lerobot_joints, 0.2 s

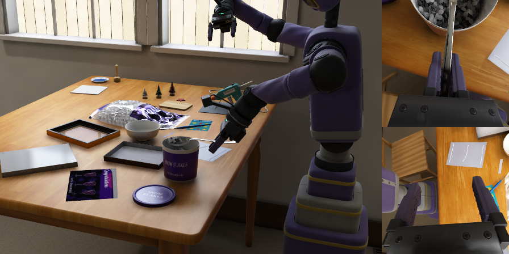R joints 97 39 -57 74 -51 92 -37, 407 -68 326, -15 81 -57, 97 3 -22, 68. L joints 55 104 -75 136 -140 46 71, 313 330 90, 57 13 -81, 23 -97 0, 10. Torso joints 277. Camera -1 1486 580, 29 -89 -34, -95 -32 1
{"right_j1.pos": 97.0, "right_j2.pos": 38.5, "right_j3.pos": -57.2, "right_j4.pos": 73.9, "right_j5.pos": -50.6, "right_j6.pos": 91.7, "right_j7.pos": -37.4, "right_grip.pos": 100, "left_j1.pos": 55.0, "left_j2.pos": 104.1, "left_j3.pos": -74.6, "left_j4.pos": 135.8, "left_j5.pos": -140.5, "left_j6.pos": 46.2, "left_j7.pos": 71.4, "left_grip.pos": 15, "t1.pos": 277.0}

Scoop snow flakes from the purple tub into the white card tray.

{"right_j1.pos": 97.0, "right_j2.pos": 38.5, "right_j3.pos": -57.2, "right_j4.pos": 73.9, "right_j5.pos": -50.6, "right_j6.pos": 91.6, "right_j7.pos": -37.4, "right_grip.pos": 100, "left_j1.pos": 56.3, "left_j2.pos": 105.6, "left_j3.pos": -81.8, "left_j4.pos": 138.7, "left_j5.pos": -160.5, "left_j6.pos": 44.0, "left_j7.pos": 85.3, "left_grip.pos": 1, "t1.pos": 277.0}
